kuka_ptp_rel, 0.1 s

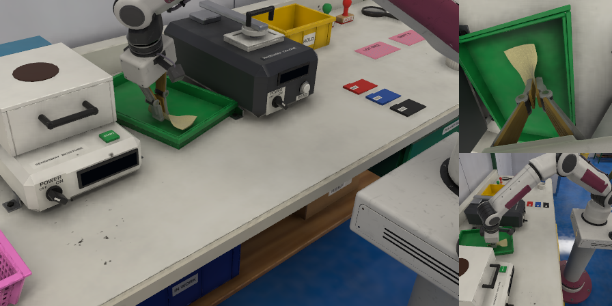R joints -29 54 71 -23 55 28, 628 242 33, 19 -26 -95, -22 93 -29, 2. Camera -209 794 584, 62 -56 -55, -66 -75 3

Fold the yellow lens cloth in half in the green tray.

GRIP(13.7)
